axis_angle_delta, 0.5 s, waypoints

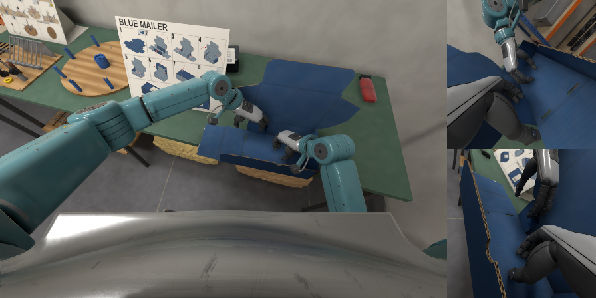R 390 -211 818, -1 -1 -100, 92 38 -1, 31, tips 15 22 125, 21 67 125, 4 69 125. L 471 -94 865, 16 -8 -98, 19 98 -5, 70, tips 15 -4 124, 21 -89 125, 4 -89 125. Base. Head 0 63. Camera 120 1 1369, 46 0 -89, 0 -100 0

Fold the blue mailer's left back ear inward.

right position: -0.2 -0.2 -1.2; rotation: -0.39 0.92 0.01 1.4; gripper: 4.1; thumb: 0.0 0.0 0.0; index: 0.1 1.5 0.2; middle: 0.0 0.4 0.2
left position: -1.8 2.8 -0.3; rotation: -0.72 0.11 0.69 8.1; gripper: 7.1; thumb: 0.0 0.1 0.0; index: 0.0 0.0 0.0; middle: -0.1 -0.2 -0.1
base: 0.0 0.0 0.0
head: 0.0 -0.1
